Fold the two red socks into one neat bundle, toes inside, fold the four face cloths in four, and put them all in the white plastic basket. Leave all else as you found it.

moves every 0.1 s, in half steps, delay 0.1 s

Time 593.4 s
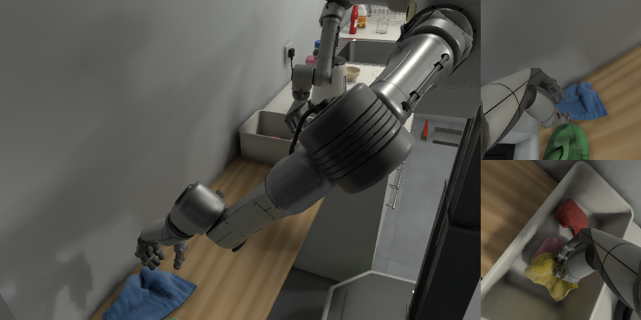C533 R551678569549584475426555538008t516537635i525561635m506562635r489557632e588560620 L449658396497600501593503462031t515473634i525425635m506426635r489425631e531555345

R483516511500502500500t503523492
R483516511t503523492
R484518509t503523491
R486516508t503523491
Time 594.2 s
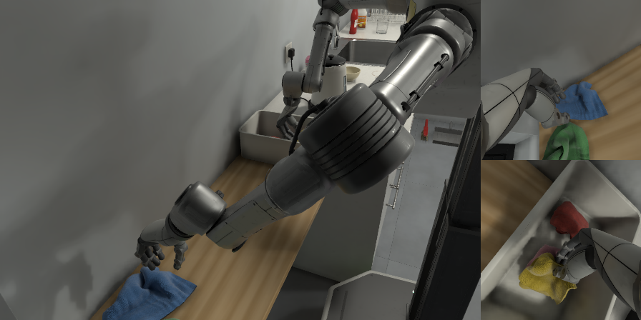C533 R543685572549583474426555539008t516537635i525561635m506562635r489557632e584564617 L449658396497600501593503462031t515473634i525425635m506426635r489425631e531555345

R501502503t503523492
Rt503524491
Rt503524491
Rt503524491
Rt503523491
R503500499t502522492i498491496r500499499
R501502498499502502500t501514495i499495498m500497498r500503499
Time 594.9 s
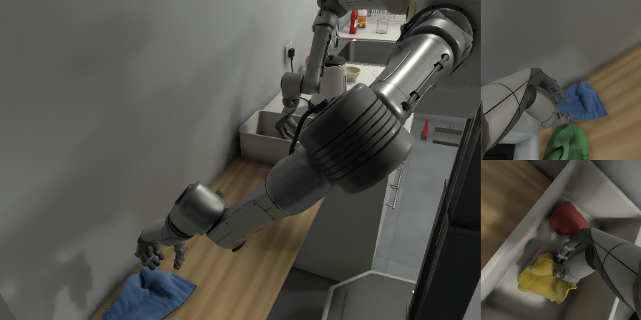C533 R543686572548584474426555539008t516537635i525561635m506562635r489557632e584565617 L449658396497600501593503462031t515473634i525425635m506426635r489425631e531555345

R498502499500502504500t500504499i499501500m500501500r500507499
R497500501504502509500t499496499i500506500m500506500r500511500
R496500503508500511500t500500499i500503500m500502500r500506500
R498500504507500513500t500497499i500505500m500504499r500506500
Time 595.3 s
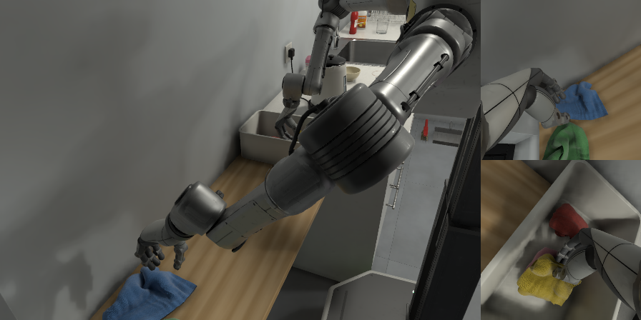C533 R542686572545586476424551541015t516534635i525565635m507566636r489565631e585566617 L449658396497600501593503462031t515473634i525425635m506426635r489425631e531555345

R498498504506500515500t500500499i500502500m500501499r500501500e511510504
R498496504507500516500t499496499i500504500m500505499r500504500
R495496504509500516500t500498500m500503500
R495498504509500516500t499494500i500505500m500505500r500506500
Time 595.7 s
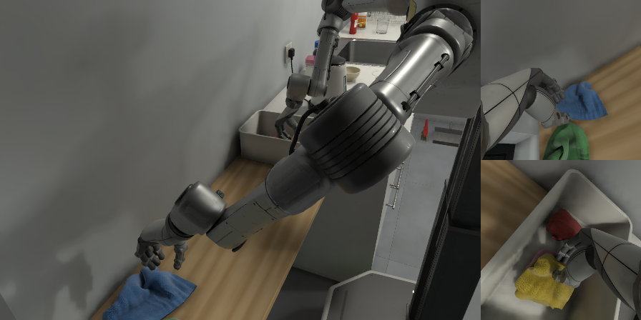C533 R540686573534592482419539544023t515531634i525570635m507571635r489570631e590569619 L449658396497600501593503462031t515473634i525425635m506426635r489425631e531555345

R493496505508500518500t499497500r500504500
R494494506508500518500t499495500i500506500m500505500r500506500
R492492507508500518500t500498500i500503500m500502500r500503500
R490492506508500518500t499495500i500505500m500505500r500505500
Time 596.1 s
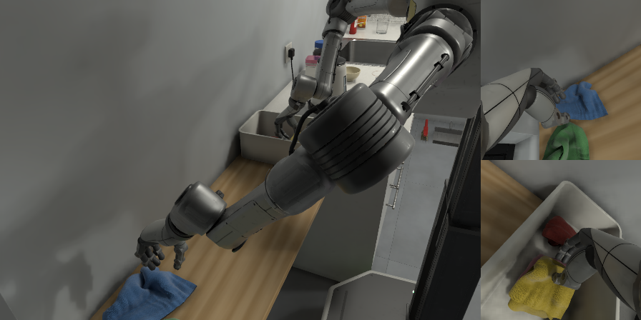C533 R537685575522597488415526546033t515526634i525576635m507575635r489576631e594573620 L449658396497600501593503462031t515473634i525425635m506426635r489425631e531555345

R491494509509500516500t499493500i500507500m500507500r500507500
R492492507509500516500
R492494507507500516500
R492496507506500515500
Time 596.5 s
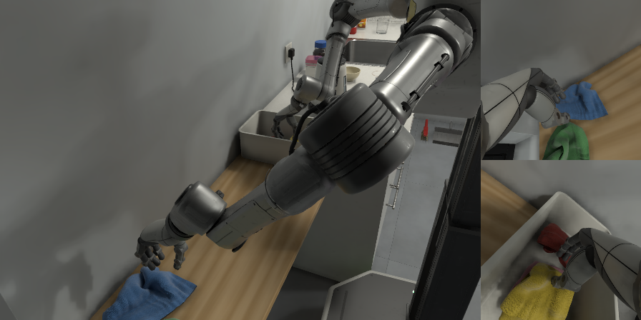C533 R534684576511599494413513547047t514520634i525582635m507582635r489583631e598577620 L449658396497600501593503462031t515473634i525425635m506426635r489425631e531555345

R492500507506500515500
R495504504505500512500e502514496
R498506504504500509500
R499506502504500509500
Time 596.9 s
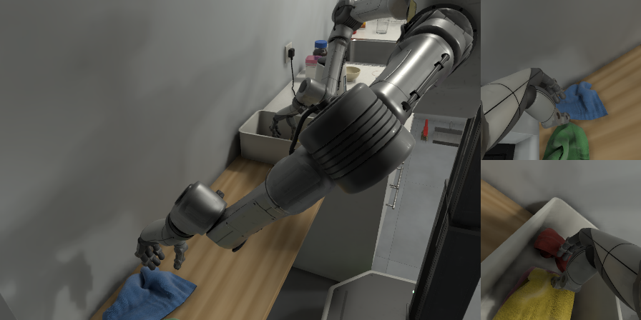C533 R532685577503600498412503547047t513519634i525582635m507582635r489583631e599580620 L449658396497600501593503462031t515473634i525425635m506426635r489425631e531555345

R502504501503500506500
R502502501503500504500
hold
hold
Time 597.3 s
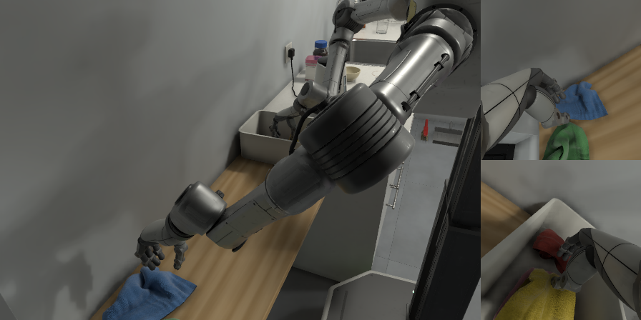C533 R532686577500600500412500548047t513519634i525582635m507582635r489583631e600581620 L449658396497600501593503462031t515473634i525425635m506426635r489425631e531555345

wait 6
R502488501
R502476501
R502462501
R500452500e499466511
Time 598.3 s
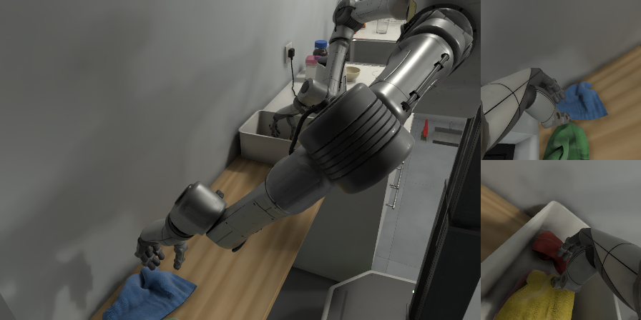C533 R532681577500600500412500547047t513519634i525582635m507582635r489583631e600579621 L449658396497600501593503462031t515473634i525425635m506426635r489425631e531555345

R500440500497498501500e500456512
R498436499496496503500t500502500i500498500m500499500r500498500e507454513
R496432498494494503500t500503500i500499500m500500501r500497500e515452515
R497434496492492502500t501510499i499495500m500498500e516452513
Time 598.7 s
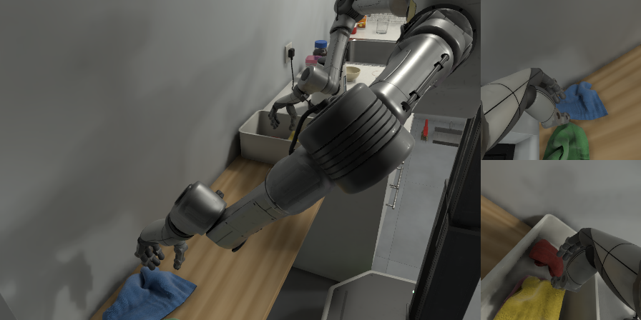C533 R531668577498600498411499545045t514521634i525581635m507582635r489581631e602569624 L449658396497600501593503462031t515473634i525425635m506426635r489425631e531555345

R495438493491490504500t500501500i500498500m500498500e516452513
R492442489490490506500t500505499i500496499r500496500
R490446481486492504500t500498501i500499500r500499500
R487448474485494506500t500502501i500496500m500496500r500496500
